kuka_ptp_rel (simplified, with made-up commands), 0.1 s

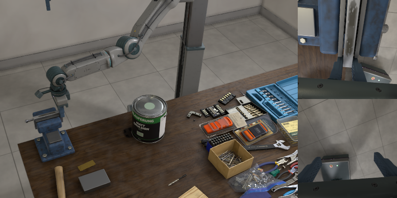R joints 47 0 67 0 -114 0, 725 -238 237, 0 0 -100, 0 -100 0, 110. L joints 46 31 39 21 -88 -8, 669 603 115, 1 0 -100, 27 -96 0, 17. Torso joints 930. Camera 556 1976 1345, -16 -75 -65, -98 17 4

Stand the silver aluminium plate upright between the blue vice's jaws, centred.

L: PTP_REL {A1 0.02, A2 0.00, A3 -0.12, A4 -0.01, A5 0.09, A6 -0.04}
L: GRIP(39.7)
